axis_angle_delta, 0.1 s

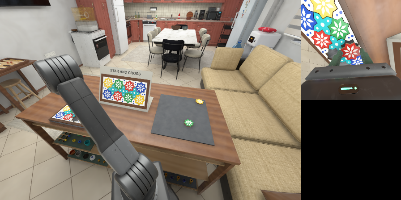R 597 335 57, -1 -1 -100, 67 -74 0, 58. Base. Camera -85 -16 633, 75 -16 -64, -21 -98 0

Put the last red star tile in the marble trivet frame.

position: 0.3 0.7 -0.4; rotation: 0.59 -0.22 0.78 0.4; gripper: 4.8
base: 0.0 0.0 0.0
